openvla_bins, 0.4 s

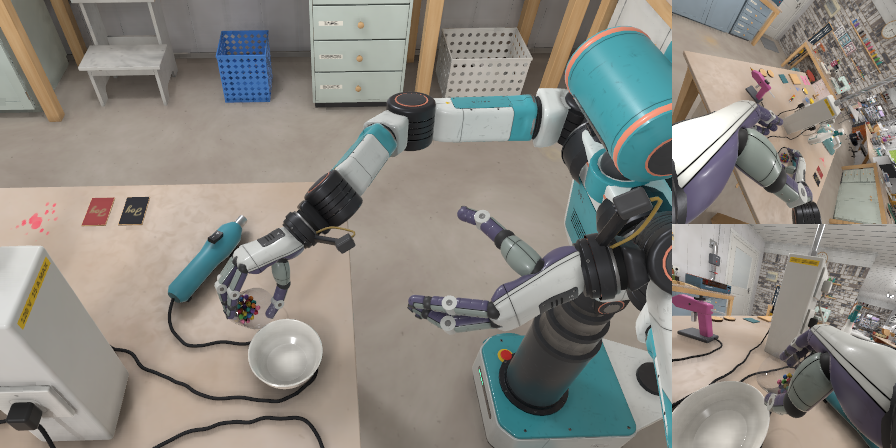R -136 135 819, -24 94 25, -87 -10 -48, 52, tips 14 12 123, 21 79 123, 4 79 123, -13 77 120, -28 74 108. L 116 39 563, -76 -36 54, 52 -83 19, 93, tips 15 10 122, 21 -103 119, 4 -105 123, -13 -106 119, -28 -101 98. Camera 1673, 0 -66 -75

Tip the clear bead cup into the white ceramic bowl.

130 130 129 141 117 137 102 128 128 128 128 128 128 128 128 128 128 128 128 128 128 128 128 128 128 128 128 128 255 128 128 128 128 128 128 128 128 128 128 128 128 128 128 128
